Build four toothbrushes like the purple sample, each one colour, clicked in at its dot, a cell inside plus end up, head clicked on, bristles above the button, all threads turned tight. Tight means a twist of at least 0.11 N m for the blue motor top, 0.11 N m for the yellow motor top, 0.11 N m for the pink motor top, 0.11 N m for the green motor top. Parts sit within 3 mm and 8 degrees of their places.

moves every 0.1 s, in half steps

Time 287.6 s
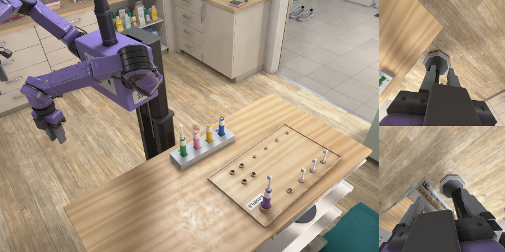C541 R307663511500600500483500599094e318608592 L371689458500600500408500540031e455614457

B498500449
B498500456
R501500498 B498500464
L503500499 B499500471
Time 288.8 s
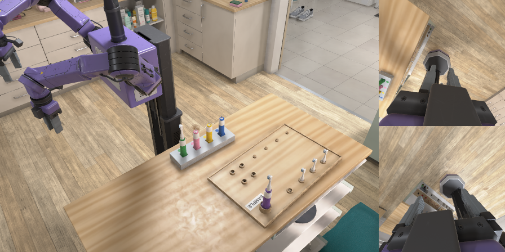C541 R312664536500600501497499600094e333608615 L368690474500600501415500553031e447614460

L506496506 B438500498
B432500498
B429500499
B429500499
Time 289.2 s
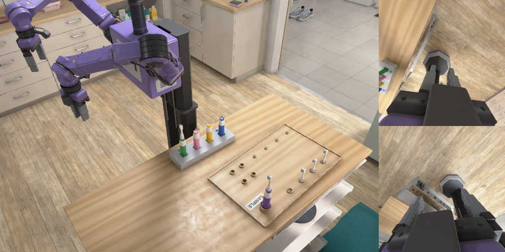C541 R334663552500600500498500600094e354608631 L390690491500600500415500553031e468614475

R502500501 B430500499
B434500499
B440500499
B449500500
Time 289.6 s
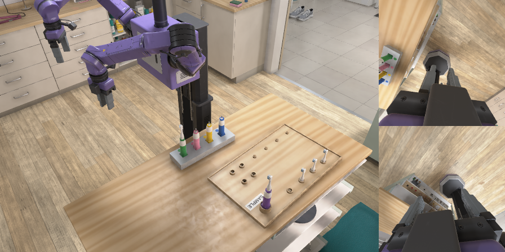C541 R355663568500600500498500600094e376608647 L411689506499600500415499553031e489614491

B459500500
B471500500
B484500500
B494500503
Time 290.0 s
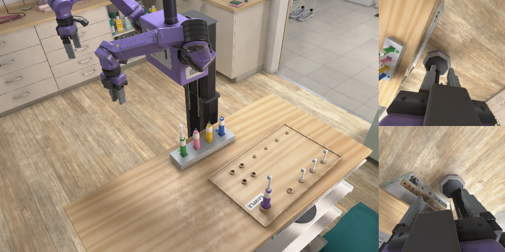C541 R364663575500600500498500600094e386608654 L419689512499600500415499553031e499614498

B500500511
B501500522
R502500497 B501500535
R507498497 L506500499 B500500545
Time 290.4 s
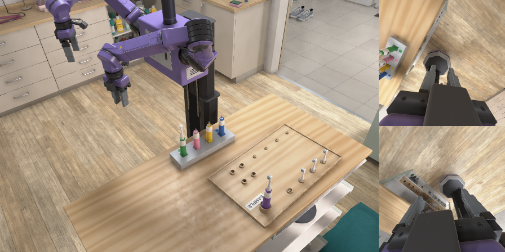C541 R365664566500600500492500600094e384608650 L424690508500600500412500548031e504614499

B500500555
L506500499 B500500563
R499500497500498500500 B500500571
L501500498 B500500576
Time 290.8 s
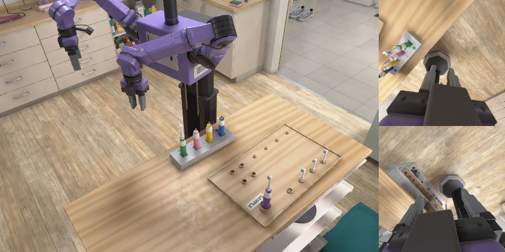C541 R375663546500600500474500597094e379608633 L444690499500600500405500531031e523614504

B500500581
B500500585
B500500587
B500500587
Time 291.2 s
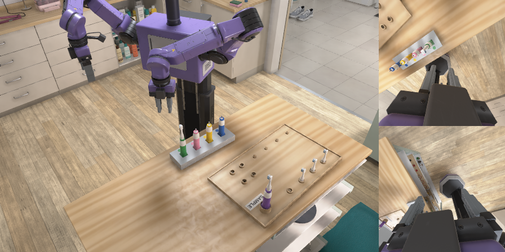C541 R393663523500600500452500588094e377608608 L471690493499600500400499509031e546614516

R500500500 B500500586
B500500584
B501500579
B501500573
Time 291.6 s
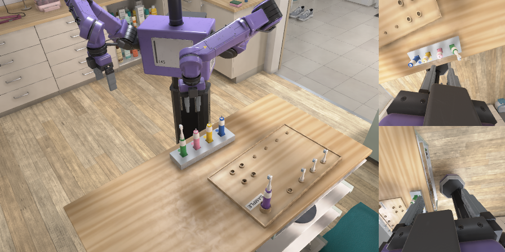C541 R416663505500600500433500574094e381608584 L498690494499600500401499486031e567614534

B500500565
B500500557
B500500547
R496500502 B500500537
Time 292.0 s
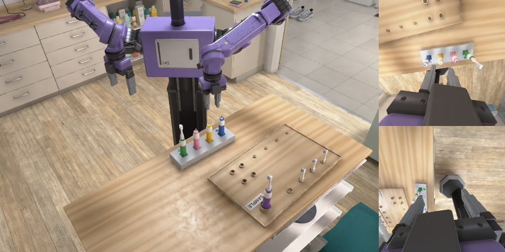C541 R433663496500600500423500563094e386608567 L516690498499600500404499471031e578614548

L497500501 B500500526
B500500515
R496500502 L496500499
hold
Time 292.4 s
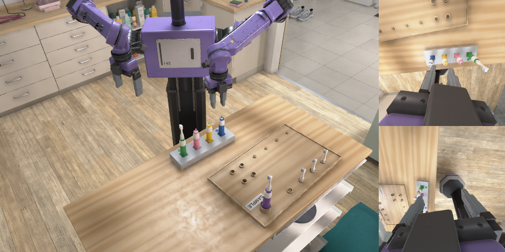C541 R437663494500600500420500560094e389608563 L520690499499600500405499467031e581614553

hold
R499500502500502500500
R500500500
hold
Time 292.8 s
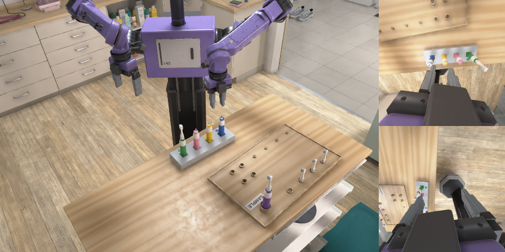C541 R436663494500600500421500561094e388608563 L520690499499600500405500467031e581614553

hold
hold
L517502497500498500500
L540506490501496498500
L579520482501492498500
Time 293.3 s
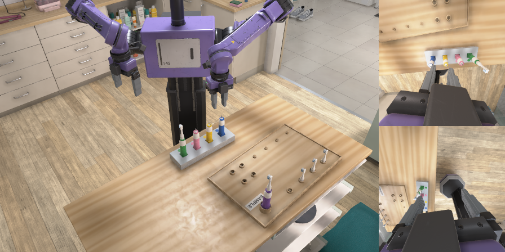C541 R436663494500600500421500561094e388608563 L522690498500600500406500466031e582614553

L609534476500490500500e559538522
L631546472500488500500e573552527
L642550469500488500500e575560528
L645552469498486499500e568560528
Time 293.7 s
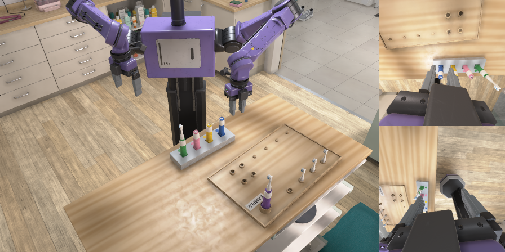C541 R436663494500600500421500561094e388608563 L541696493499600500408499461031e591621557

L648552468499486497500e562560529
L648552468499486497500e554560526
L648554468501486498500e548558522
L648554468501486498500e542556520
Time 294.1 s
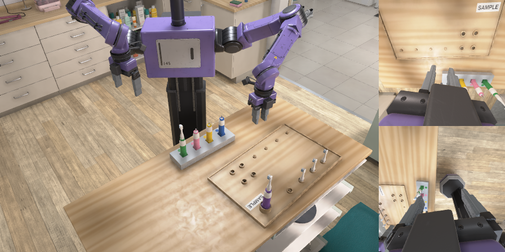C541 R436663494500600500421500561094e388608563 L563704488500600500411500454031e600630561

L648554468500486500500e534554513
L648554468498486499500e528550509
L648552468498486499500e521544504
L648552468499486497500e515542495
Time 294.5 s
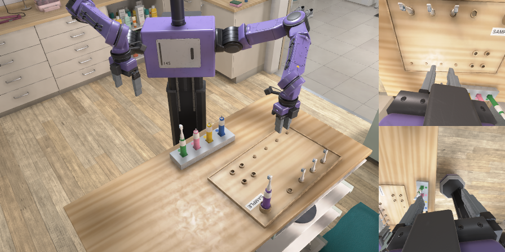C541 R436663494500600500421500561094e388608563 L585712483499600500415499448031e605638563

L649552467499486497500
L649552467499486497500
L649552467499486497500
L649550467498486499500
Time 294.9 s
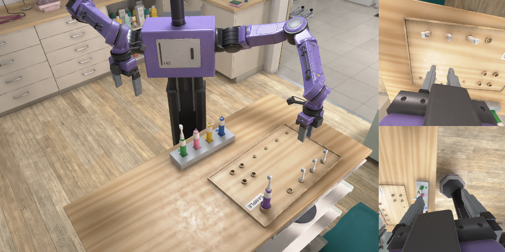C541 R436663494500600500421500561094e388608563 L608720478499600501419500442031e606643560

L644550468498486499500
L622544471498488499500
L595538476
L559530484497494498500
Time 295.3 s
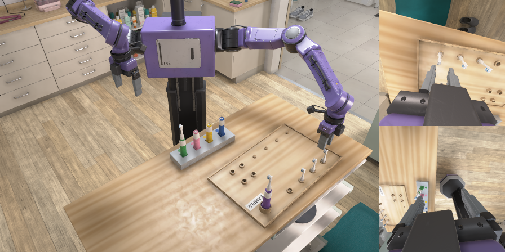C541 R436663494500600500421500561094e388608563 L626727474499600501422500437031e603648551

L530524491
L511516495
hold
hold
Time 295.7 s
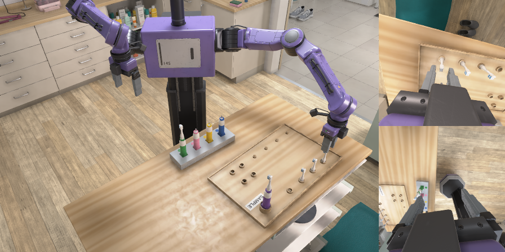C541 R436663494500600500421500561094e388608563 L628730473500600500423500436031e602650549

hold
hold
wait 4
L500508500
L499520502503500499500e501516496
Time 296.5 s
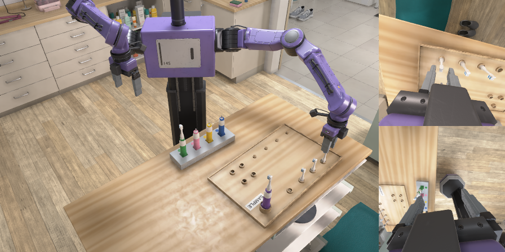C541 R436663494500600500421500561094e388608563 L628730473500600499423500436031e602650549

L499540502e496520488
L499560502e495530485
L500574500500498500500
L500578500
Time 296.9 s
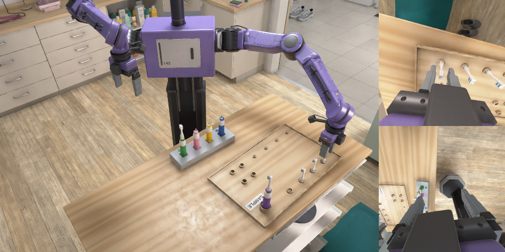C541 R436663494500600500421500561094e388608563 L628739473500600501423501436031e601654547

L500566500
L499550502
L500528500498498499500
hold
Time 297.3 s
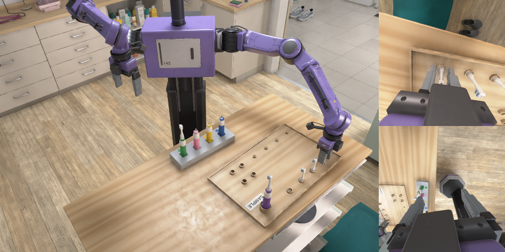C541 R436663494500600500421500561094e388608563 L628747473500600500424500435031e600658545

hold
L499502502500500500470
hold
hold
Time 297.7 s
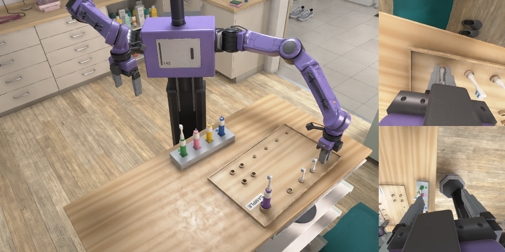C541 R436663494500600500421500561094e388608563 L628747473500600500424500435014e600658545

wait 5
L503500499
hold
hold
L500500500
hold
hold
L497480501
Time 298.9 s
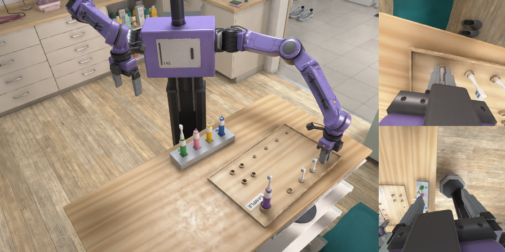C541 R436663494500600500421500561094e388608563 L629747473500600500424500435014e600658544

L492462502
L465446506
L436442510500502500500
L398446517e521446548
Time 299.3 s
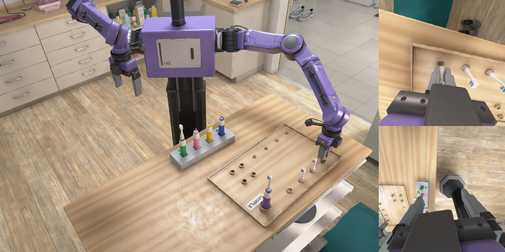C541 R436663494500600500421500561094e388608563 L625741474500600500424500435014e601653548

L370454522502504501500e520454547
L352460525502504501500
L344462526502506501500
L342462525
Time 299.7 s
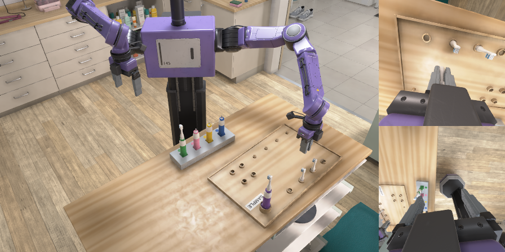C541 R436663494500600500421500561094e388608563 L605734477501600500422500437014e604646554

L341464527502506501500e488456507
L341464527e482456498
L341464527502506501500e477456492
L343464528e468452484
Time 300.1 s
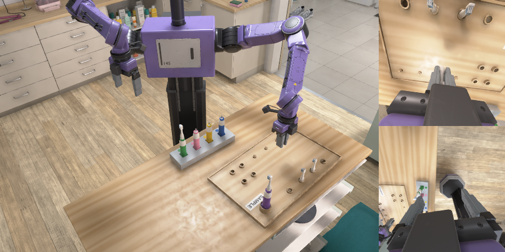C541 R436663494500600500421500561094e388608563 L581729481501600500421501439014e602639555

L343464528502504501500e459450475
L343464528500504500500e450448470
L341464527501504503500e444448465
L341464527499506502500e436448463
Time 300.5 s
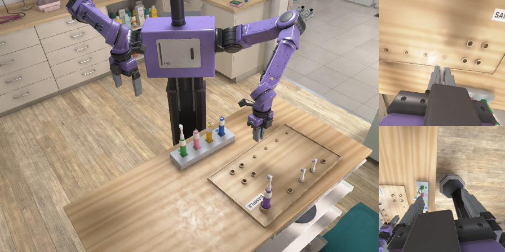C541 R436663494500600500421500561094e388608563 L558723485501600500419501441014e595631551

L341464527e430450461
L341464527502506501500e422454458
L341464527e417456459
L341464527502506501500e411460460
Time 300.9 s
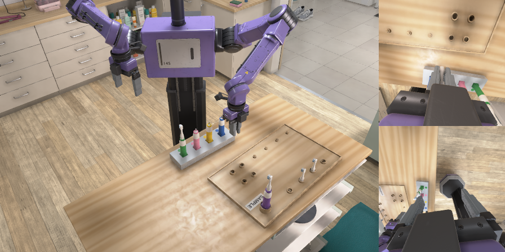C541 R436663494500600500421500561094e388608563 L534718490501600500418501443014e584624545

L342464525e406462462
L342466525499506502500e402468464
L346466526e401472468
L368474523501504503500
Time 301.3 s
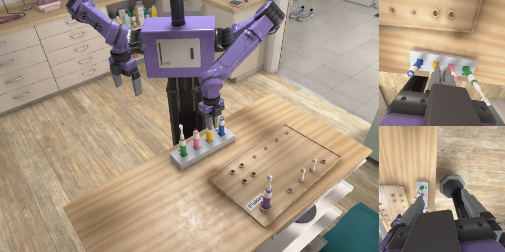C541 R436663494500600500421500561094e388608563 L511712494501600500416501445014e569618539

L397484518
L435498512501502503500
L465510506
hold
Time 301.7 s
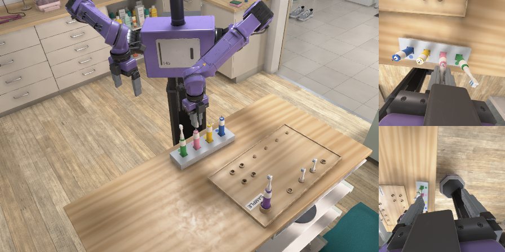C541 R436663494500600500421500561094e388608563 L498711496500600500416500446014e560617537

hold
hold
L500500500
hold
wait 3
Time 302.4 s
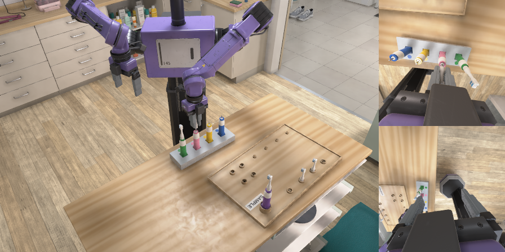C541 R436663494500600500421500561094e388608563 L497712496500600500416500446014e559617537

hold
L498502499
L498504499500498500500
L498506499
L500508500
L500514500
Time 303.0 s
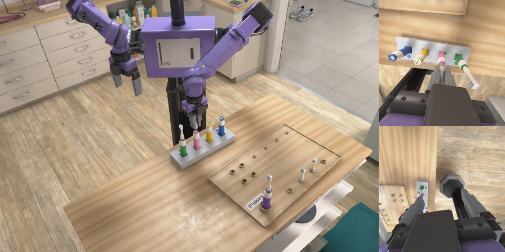C541 R436663494500600500421500561094e388608563 L497713496500600500416500445014e559617536

L500520500
L500526500
L500526500
L502526501e498514489
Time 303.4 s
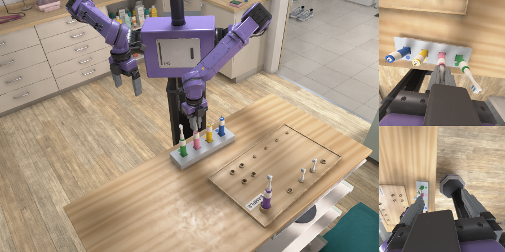C541 R436663494500600500421500561094e388608563 L497715496500600500416500445014e558618535

L502526501e498514489
L502526501e499514490
L500526500
L500520500
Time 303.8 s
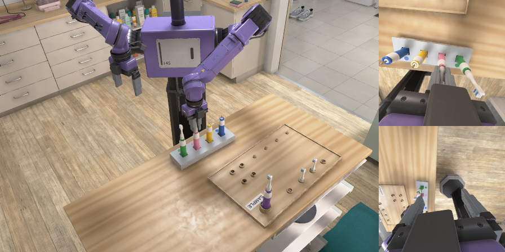C541 R436663495500600500421500561094e388608563 L497717496500600500416500445014e558619535

hold
L502514501
L500508500
L500504500
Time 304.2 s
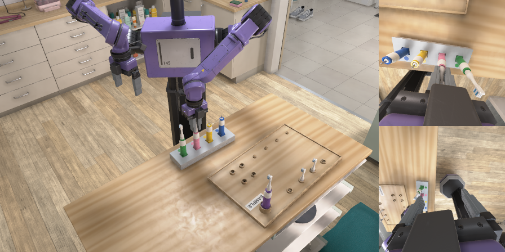C541 R436663495500600500421500561094e388608563 L497717496500600499416500445014e558619535

L500500500
L502498501
hold
hold
L500498500
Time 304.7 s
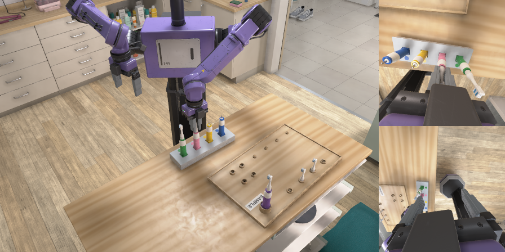C541 R436663494500600500421500561094e388608563 L497717496500600500416500445014e558619535

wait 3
L500496500
hold
hold
L500496500500500500516
hold
hold
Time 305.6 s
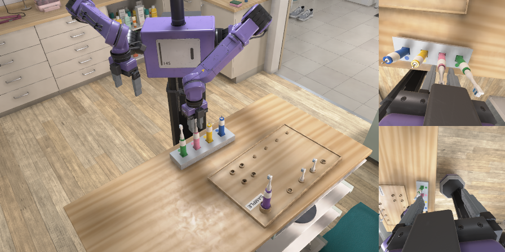C541 R436663494500600500421500561094e388608563 L497717496500600500416500445030e558619535

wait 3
L501482503
L501458503
L500420500e516474527
L503396499500500500503e520468535
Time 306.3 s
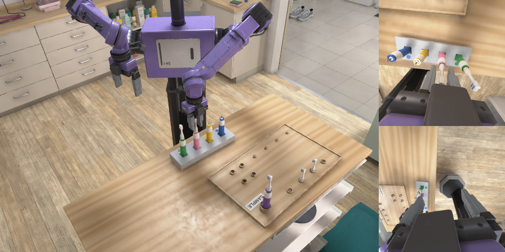C541 R436663494500600500421500561094e388608563 L497712496500600500416500445030e559617537

L521402490498500499500e529474536
L544428481e535484530
L578472465498498496500e549502520
L606504452498496496500e562518512
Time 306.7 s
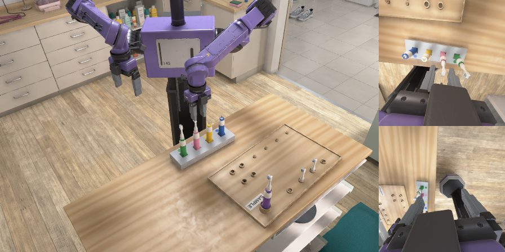C541 R436663495500600500421500561094e388608563 L502699494500600499416500445033e564614542

L627528442496496495500e568528509
L636536439495496497500e569534507
L639540438493496496500e567536508
L641540439493496496500e562538507
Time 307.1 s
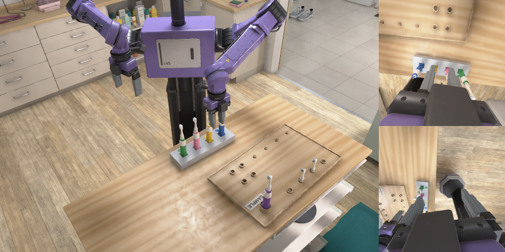C541 R436663494500600500421500561094e388608563 L521704484502600497417500444033e574618543

L641542439494496494500e558540507
L642540438494496494500e553542506
L642542438494494494500e548544503
L642542438494494494500e544546503
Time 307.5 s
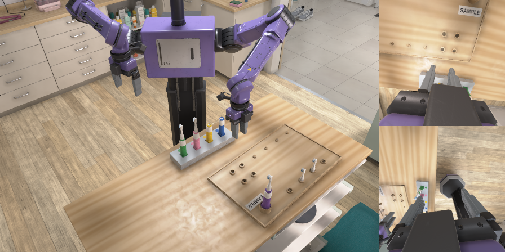C541 R436663494500600500421500561094e388608563 L542710475504600494419500442033e583625543

L640540437493494496500e539546499
L640540437493496496500e532548495
L640540437493496496500e527548492
L640540437494496494500e520550487
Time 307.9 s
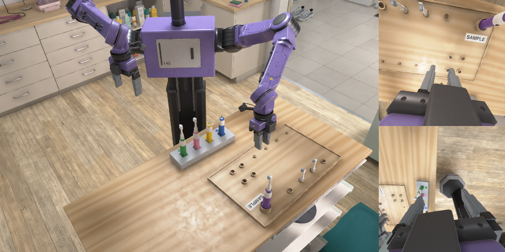C541 R436663494500600500421500561094e388608563 L563716465506599492420500440033e589632543

L642540438494496494500e515552484
L640540437494496494500e507554478
L640540437492496494500e502556475
L633538439492496494500e495558471
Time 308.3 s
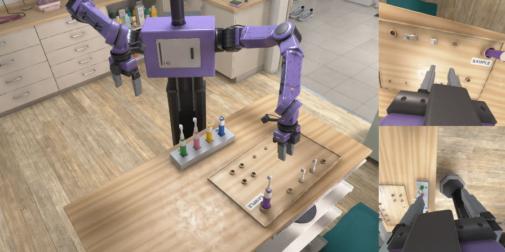C541 R436663494500600500421500561094e388608563 L584722455509599490422500438033e590640540

L615534449493496496500
L589530460
L554526473
L526522486
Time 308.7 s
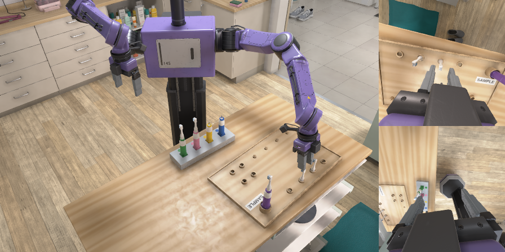C541 R436663494500600500421500561094e388608563 L600728449510599488423500436033e589648535

L507516493497500498500
hold
hold
hold
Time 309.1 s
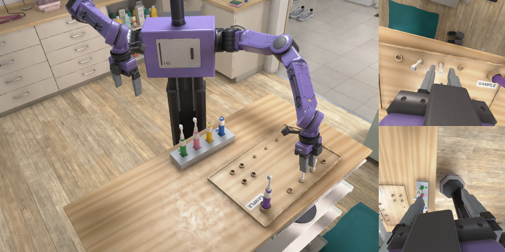C541 R436663494500600500421500561094e388608563 L601730448511598487423500436033e588649535

hold
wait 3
L499500502500494500500
L498504503500488500500
L497514505500484500500
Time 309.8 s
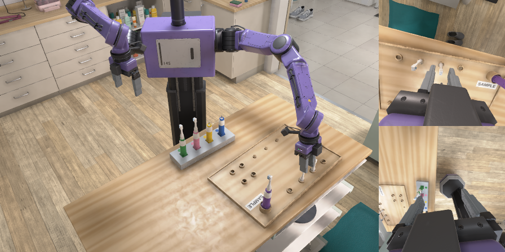C541 R436663494500600500421500561094e388608563 L601730448512598487424500435033e588649535

L497528505500484500500
L497546505
L498562503
L499570502
